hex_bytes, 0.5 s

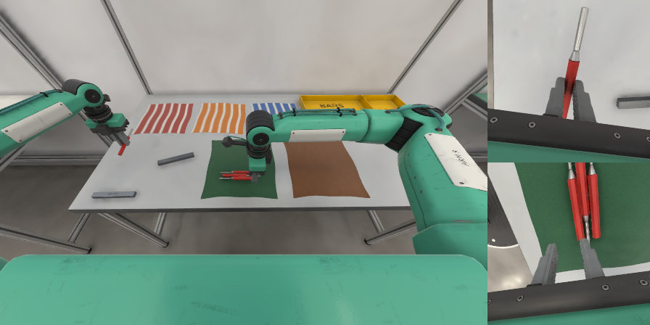R 39 483 324, -1 100 0, 1 0 100, 31. L -484 469 468, 0 100 1, 100 0 10, 12. Base. Head 0 52. Camera 1352, 0 79 61, 100 0 0

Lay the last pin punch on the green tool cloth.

4F66508687F57E47E2AE46C4CA780080B801C64FF0800800800800800
